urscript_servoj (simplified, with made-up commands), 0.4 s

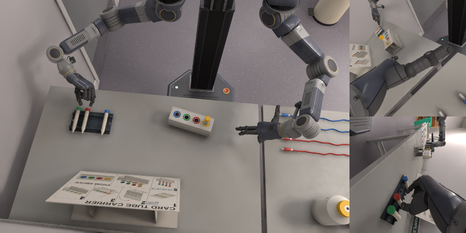R joints 94 64 -68 56 112 -91 -147, 409 -561 62, 71 -1 -71, 2 100 0, 16, tips 15 25 125, 15 69 126, 6 43 74, -10 40 66, -21 39 60. L joints 47 68 -73 71 96 -93 -82, 493 218 51, 2 7 -100, 24 97 7, 64, tips 123 -19 41, 21 -42 64, 4 -153 102, -16 -136 102, -17 -40 55. Torso joints 568. Base. Camera 913 -134 1156, -40 -2 -92, -8 100 1
right: servoj([1.6410, 1.1120, -1.1788, 0.9729, 1.9504, -1.5856, -2.5666])
right: rq_move(213)
right: set_thumb([0.015, 0.025, 0.125])
right: set_index([0.015, 0.069, 0.126])
right: set_middle([0.006, 0.043, 0.074])
right: set_ring([-0.010, 0.040, 0.066])
right: set_little([-0.021, 0.039, 0.060])
left: servoj([0.8196, 1.1800, -1.2765, 1.2391, 1.6761, -1.6301, -1.4255])
left: rq_move(85)
left: set_thumb([0.123, -0.019, 0.041])
left: set_index([0.021, -0.042, 0.064])
left: set_middle([0.004, -0.153, 0.102])
left: set_ring([-0.016, -0.136, 0.102])
left: set_little([-0.017, -0.040, 0.055])
set_torso([0.568])
set_base([0.000, 0.000, 0.0000])

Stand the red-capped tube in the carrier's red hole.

right: servoj([1.6062, 1.0993, -1.1988, 0.9202, 1.9525, -1.5544, -2.6086])
right: set_index([0.015, 0.068, 0.126])
right: set_little([-0.021, 0.039, 0.059])
left: servoj([0.8189, 1.1793, -1.2771, 1.2374, 1.6755, -1.6294, -1.4267])
left: rq_move(86)
left: set_index([0.021, -0.042, 0.063])
left: set_middle([0.003, -0.154, 0.102])
left: set_ring([-0.015, -0.137, 0.102])
left: set_little([-0.017, -0.040, 0.054])
set_base([0.000, 0.000, 0.0001])
